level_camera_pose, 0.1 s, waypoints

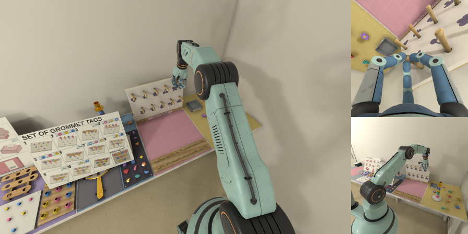R 19 487 733, -11 97 20, -67 -22 71, 9, tips 0 -17 146, 10 3 143, -11 -1 143. Base. Head -25 47. Camera 1562, 0 73 68, 100 0 0
R505622433489597520433478571009t500500500i500500500m500500500 B500500500 E500500

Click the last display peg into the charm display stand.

R505621432489597521434477571000t500501500i499499499m501500499 E502500
